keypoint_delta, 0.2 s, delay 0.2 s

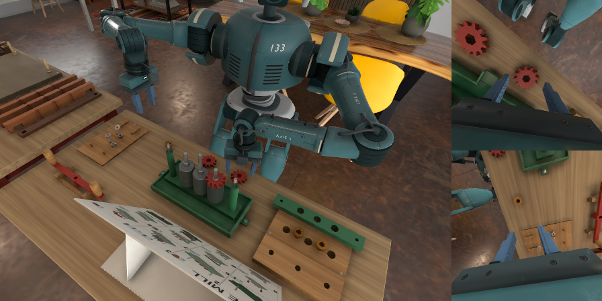R -241 487 671, 0 100 0, -53 0 -85, 46. L 78 634 524, 0 100 0, 99 0 -11, 70. Base. Camera 1475, 3 72 70, 100 -5 0

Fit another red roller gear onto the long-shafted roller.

R500500500 L499524501500500499500499499 B500500500
